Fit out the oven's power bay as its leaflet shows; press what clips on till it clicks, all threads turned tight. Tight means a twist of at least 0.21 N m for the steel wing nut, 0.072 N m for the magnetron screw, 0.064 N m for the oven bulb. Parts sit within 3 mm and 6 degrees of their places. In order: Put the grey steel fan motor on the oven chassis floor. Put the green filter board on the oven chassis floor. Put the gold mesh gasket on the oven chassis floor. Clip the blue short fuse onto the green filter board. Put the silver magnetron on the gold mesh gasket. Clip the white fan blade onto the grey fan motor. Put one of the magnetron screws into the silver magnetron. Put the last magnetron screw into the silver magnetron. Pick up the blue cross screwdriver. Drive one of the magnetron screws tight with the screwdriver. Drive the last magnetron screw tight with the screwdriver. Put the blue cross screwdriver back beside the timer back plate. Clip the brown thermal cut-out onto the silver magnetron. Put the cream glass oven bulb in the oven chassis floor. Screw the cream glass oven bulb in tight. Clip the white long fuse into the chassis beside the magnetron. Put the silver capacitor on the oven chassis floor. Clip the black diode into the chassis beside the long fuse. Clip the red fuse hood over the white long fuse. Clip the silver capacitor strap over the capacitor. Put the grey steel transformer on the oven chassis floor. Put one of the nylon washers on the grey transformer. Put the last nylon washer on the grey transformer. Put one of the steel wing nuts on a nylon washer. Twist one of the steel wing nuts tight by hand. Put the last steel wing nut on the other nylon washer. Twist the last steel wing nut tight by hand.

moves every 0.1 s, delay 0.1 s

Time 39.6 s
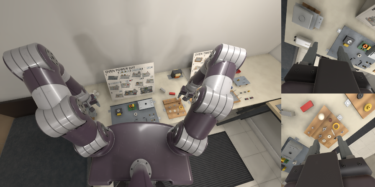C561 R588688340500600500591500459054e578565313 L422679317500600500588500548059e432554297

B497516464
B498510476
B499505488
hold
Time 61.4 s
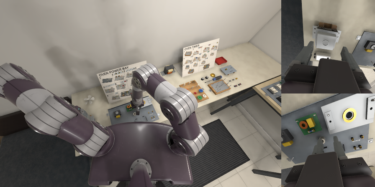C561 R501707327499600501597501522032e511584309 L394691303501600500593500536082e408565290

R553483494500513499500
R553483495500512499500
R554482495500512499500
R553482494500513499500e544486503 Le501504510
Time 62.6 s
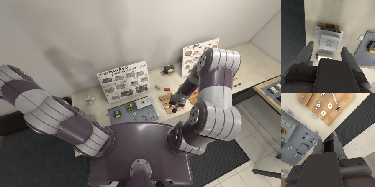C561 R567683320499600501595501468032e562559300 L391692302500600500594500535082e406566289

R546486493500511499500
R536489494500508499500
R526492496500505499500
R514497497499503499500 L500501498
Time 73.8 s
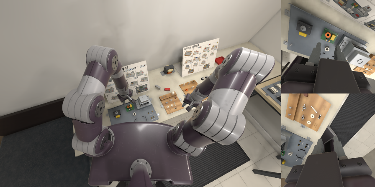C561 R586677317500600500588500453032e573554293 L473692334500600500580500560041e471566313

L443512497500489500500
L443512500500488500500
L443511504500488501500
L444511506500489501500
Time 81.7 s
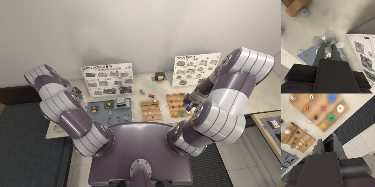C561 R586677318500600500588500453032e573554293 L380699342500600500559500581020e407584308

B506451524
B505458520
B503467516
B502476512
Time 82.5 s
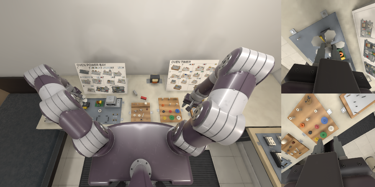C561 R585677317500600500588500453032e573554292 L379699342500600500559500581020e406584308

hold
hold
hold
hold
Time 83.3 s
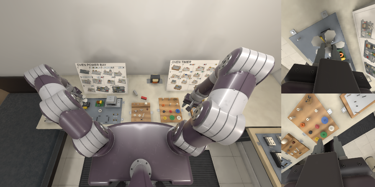C561 R586677317500600500588500453032e574554292 L380699342500600500559500581020e408584308

L500517495
L500515495500499500500
L500509497
hold
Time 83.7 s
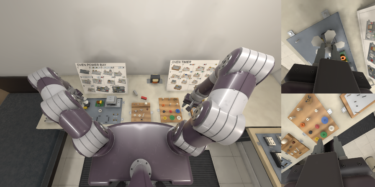C561 R586677317500600500588500453032e574554292 L379706341500600499558500582020e406590309

L501500498
hold
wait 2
L502500499
L503502500501501500500
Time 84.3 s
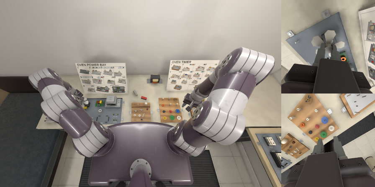C561 R586677317500600500588500453032e574554292 L379707341500600499558500582020e406590309

L503504501501502500500
L503505501
L503504500500501500500
L502505499
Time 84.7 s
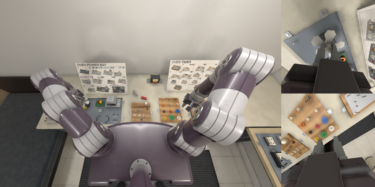C561 R586677317500600500588500453032e574554292 L380708342500600500559500581020e406591310

L501506498
L501506498
L501505498
L501505498
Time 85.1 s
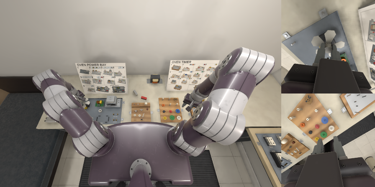C561 R586677317500600500588500453032e574554292 L381711342500600500560500580020e406594310

L501506498
L501506498
L501504498
L501500498
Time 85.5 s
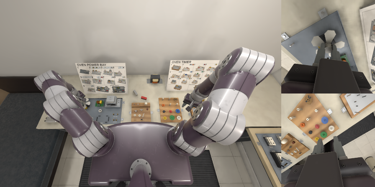C561 R586677317500600500588500453032e574554293 L380713342500600500560500580020e406595310

hold
hold
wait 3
L501502498
L501504498
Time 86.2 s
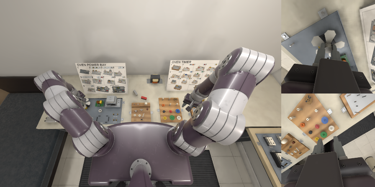C561 R586677317500600500588500453032e574554292 L381713342500600500560500580020e406595310

L501505498
L501507498
L501509498
L501511498
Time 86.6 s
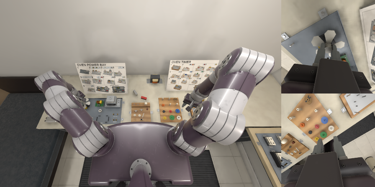C561 R586677318500600500588500453032e573554293 L380713342500600500560500580020e405596311

hold
L501510498
hold
hold
L501506498500500499514
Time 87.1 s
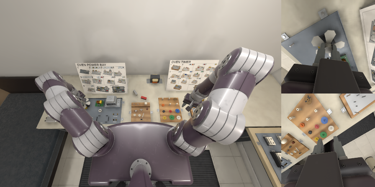C561 R586677318500600500588500453032e573555294 L380713343500600500560500580020e405597312

L501502498
L501501498
L500496498
L501487497
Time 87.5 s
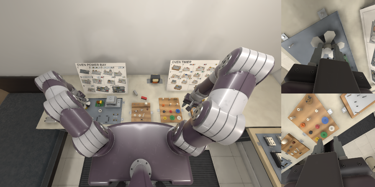C561 R586677317500600500588500453032e574554292 L381713341501600500560500580034e406596310

L504479496500501500500
L513479492500506500500
L524484488500512500500
L536488482500522500500
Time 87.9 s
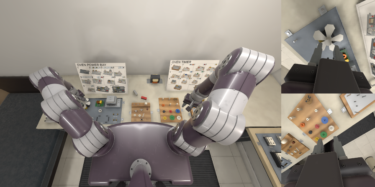C561 R586677317500600500588500453032e574554293 L384706340500600500564500576034e407589309

R501501498 L545490478500530500493
L549491477500533500500
L552492478500534499500
L554492480499533499500
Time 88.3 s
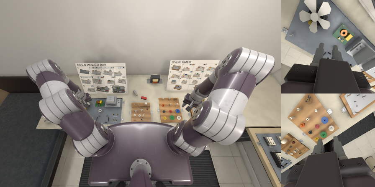C561 R586677317500600500588500453032e574554293 L405700330499600500593500536027e418576308

L555492484499533499500
L556492489500533499500
L557492492500532499500
L557491496500533499500
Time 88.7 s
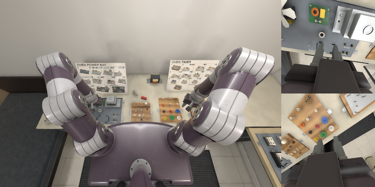C561 R586677317500600500588500453032e574554293 L426697326499600500600501495027e429571310

L557491500500533499500
L557491505500533499500
L556491509500532499500
L554491514500532500500
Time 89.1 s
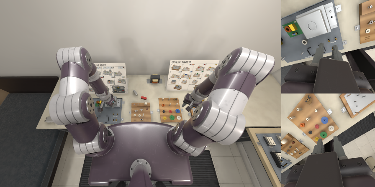C561 R586677317500600500588500453032e573554293 L450693327500600500585500448027e448566312

L554491517500533500500
L553492520500534500500
L550496521500534499500
L546506519500533499500
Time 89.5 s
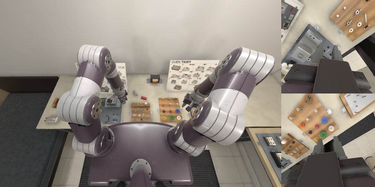C561 R586677317500600500588500453032e573554293 L475689336499600500545501411027e470564311

L540519515500530499500
L530532509500525499500
L519540503501519499500
L511536500501513499500
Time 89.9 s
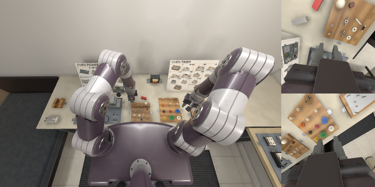C561 R586677317500600500588500453032e573554292 L487699340500600499512499401027e478572315

L507526499501509500500
L503514498501505500500
hold
hold
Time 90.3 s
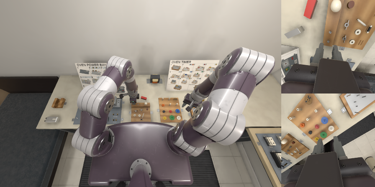C561 R586677317500600500588500453032e573554292 L490708340500600500500500400027e482582318

hold
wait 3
L498501499
hold
hold
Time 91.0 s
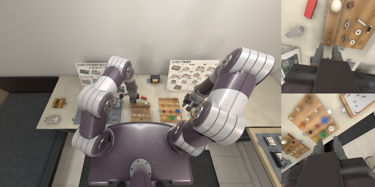C561 R586677317500600500588500453032e573554292 L490708341500600500500500400027e482582318

hold
L497507497
L495514497
L495518497
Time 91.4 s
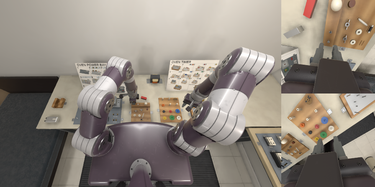C561 R586677317500600500588500453032e573554292 L489710340500600500500500400027e482583319

L497518498
L498516498500500500500
L498514498
L499510498
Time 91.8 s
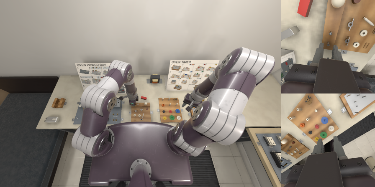C561 R586677317500600500588500453032e573554292 L488718340500600500500500400027e482591321

L500507498
L500504498
L499502498
hold
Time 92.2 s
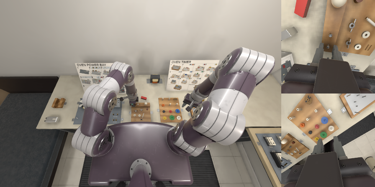C561 R586677317500600500588500453032e573554292 L488720340500600500500500400027e482593322

L499500499500500500473
hold
hold
L499501498
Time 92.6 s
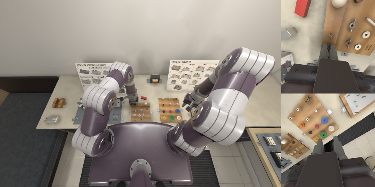C561 R586677317500600500588500453032e573554292 L488720340500600500500500400008e482593322

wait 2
L499490498
L498479498
L496473496
L492473493
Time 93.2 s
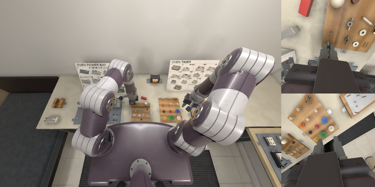C561 R586677317500600500588500453032e573554292 L488713340500600500500500400008e481589320

L480476484
L467479474
L458480471
L453480473
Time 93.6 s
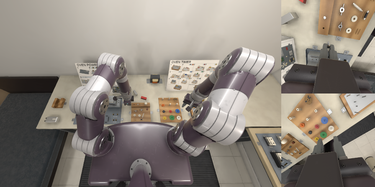C561 R586677317500600500588500453032e573554292 L478703332500600500500500400008e475577317

L451479479
L450478487
L449478496
L448477505
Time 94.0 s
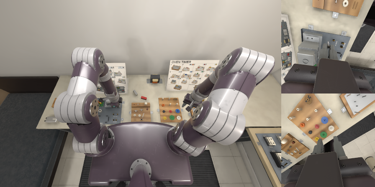C561 R586677317500600500588500453032e573554293 L457693326500600500500500400008e459567312

L450478513
L451479520
L454483527
L457490530
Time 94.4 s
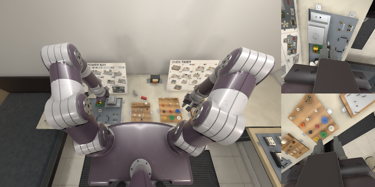C561 R586677317500600500588500453032e574554293 L437683334501600500500500400008e444560307

L467513525
L478536517
L489547508
L496547502
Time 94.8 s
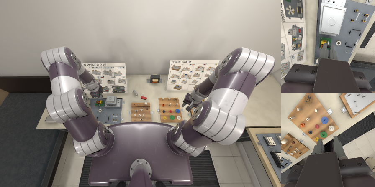C561 R586677317500600500588500453032e574554292 L425692343501600499500499400008e435567312

L499538498
L500527498
L501515498
hold
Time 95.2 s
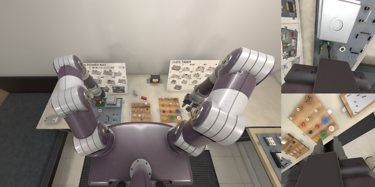C561 R586677317500600500588500453032e574554292 L425706343500600499500499400008e432581318

hold
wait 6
L502501498
L504502497
L505502497
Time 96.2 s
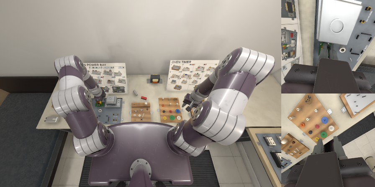C561 R586677317500600500588500453032e574554292 L425706344500600500500500400008e432582319

L505502497
L505502497
L504503497
L503504497
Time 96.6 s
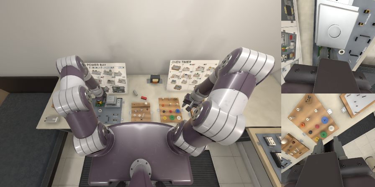C561 R586677317500600500588500453032e574554292 L427707343500600500500500400008e434582319

L501505498
L500505499
L500505498
L500506498
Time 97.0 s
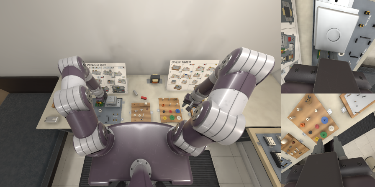C561 R586677317500600500588500453032e574554292 L428709343500600500500500400008e434584320

L501506498
L501506498
L500506498
L500505498
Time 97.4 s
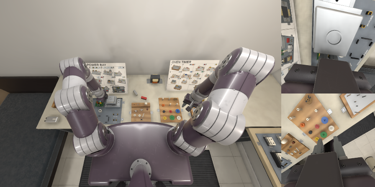C561 R586677317500600500588500453032e574554292 L428711343500600500500500400008e434586321

L501505498
L501506498
L500499498
hold
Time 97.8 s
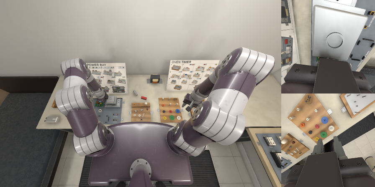C561 R586677317500600500588500453032e574554292 L428713343500600500500500400008e434588321

hold
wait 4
L500501498
hold
L500501499
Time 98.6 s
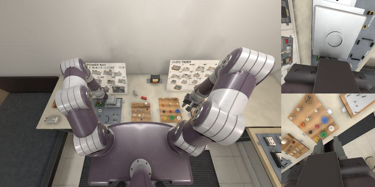C561 R586677317500600500588500453032e574554292 L428713343500600500500500400008e434587321

hold
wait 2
L500501499
hold
L501502498
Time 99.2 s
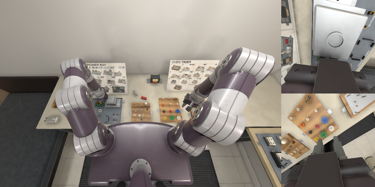C561 R586677317500600500588500453032e574554292 L428713343500600500500500400008e434587321

L501504498
L500505498
L500504498
hold
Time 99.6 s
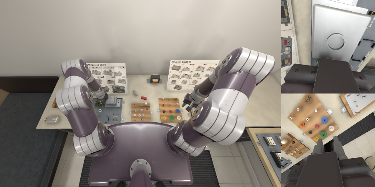C561 R586677317500600500588500453032e574554292 L428714343500600500500500400008e434588322

L500500498
hold
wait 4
L501500498500500500510
L501500498500500500506
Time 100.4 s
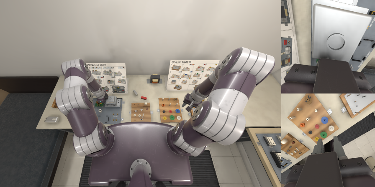C561 R586677317500600500588500453032e574554292 L428714343500600500500500400008e433589321

hold
hold
hold
hold
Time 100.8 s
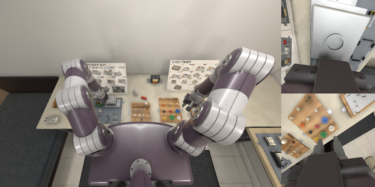C561 R586677317500600500588500453032e574554293 L428714343500600499500499400014e434589322

L500496500
L500486499
L500473499
L501462498
L503454498
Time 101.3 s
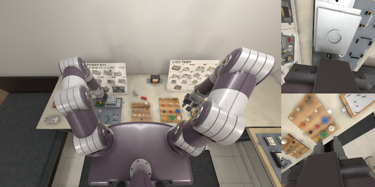C561 R586677317500600500588500453032e574554292 L428708343500600500500500400014e434583320

L511452497
L518460497500494500513
L521476498500480499500
L523491498499470499500
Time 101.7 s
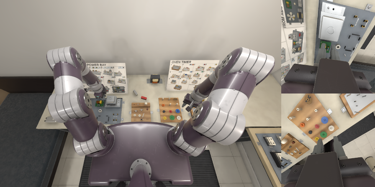C561 R586677317500600500588500453032e574554293 L432689343499600501504501400027e440566312

L525499498499466499500
L528502497500465499500
L532505497500465499500
L534507496500465499500
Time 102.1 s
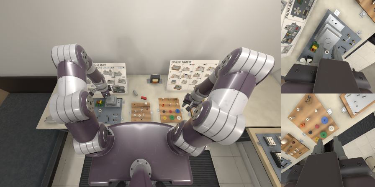C561 R586677317500600500588500453032e574554292 L443687342500600500550500414027e447564312

L535508496500466499500
L534509497500466499500
L534509497500465499500
L534508497500465500500
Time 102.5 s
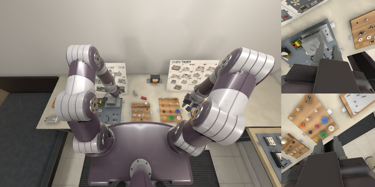C561 R586677317500600500588500453032e573554292 L459690341500600500590500456027e459566314

L535508497501466500500
L535509497501466499500
L534509497500465499500
L533508496500465499500
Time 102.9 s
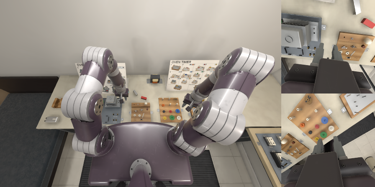C561 R586677317500600500588500453032e573554292 L472693341499600500600501500027e468569315

L532508497501466499500
L530509497501466499500
L527509497500465499500
L525510497500467499500
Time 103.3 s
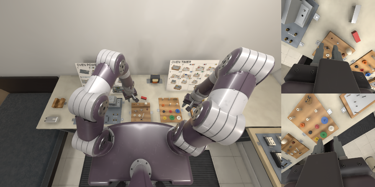C561 R586677317500600500588500453032e573554292 L486697340499600500586500550027e478572314

L526516497501473499500
L525520497501479499500
L518521498500484499500
L510518498500489499500
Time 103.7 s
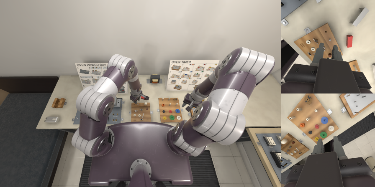C561 R586677317500600500588500453032e573554292 L497703339500600500559500581027e486579315

hold
L499503499501498500500
hold
L499500498
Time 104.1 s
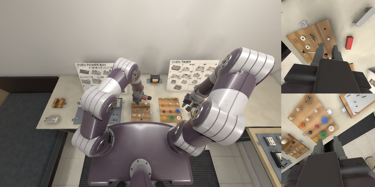C561 R586677317500600500588500453032e573554292 L499707339500600500549500587027e489583316

hold
hold
hold
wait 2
L498501498
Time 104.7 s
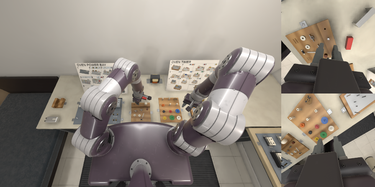C561 R586677317500600500588500453032e573554292 L500707339500600500549500587027e489583316

hold
hold
L498507499
L498515499
